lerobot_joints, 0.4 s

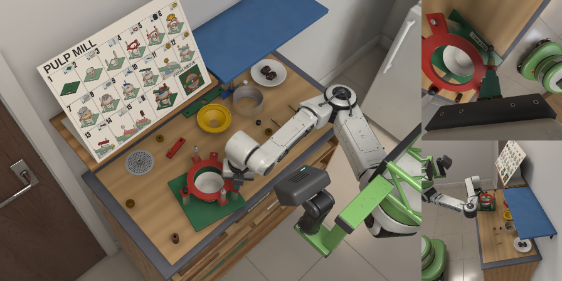R joints 38 84 -88 133 87 -95 -39, 720 136 147, 0 0 -100, -72 -69 0, 0. Torso joints 400. Base. Camera 341 601 1359, 39 -36 -85, -68 -74 0
{"j1.pos": 38.4, "j2.pos": 84.0, "j3.pos": -88.4, "j4.pos": 133.1, "j5.pos": 86.5, "j6.pos": -95.1, "j7.pos": -39.1, "grip.pos": 0, "t1.pos": 399.8, "forward.pos": 0.0, "left.pos": 0.0, "turn_left.pos": 0.0}

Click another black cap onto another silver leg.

{"j1.pos": 38.2, "j2.pos": 84.5, "j3.pos": -87.4, "j4.pos": 133.1, "j5.pos": 87.6, "j6.pos": -95.4, "j7.pos": -38.9, "grip.pos": 0, "t1.pos": 400.1, "forward.pos": -0.1, "left.pos": 0.0, "turn_left.pos": 0.0}
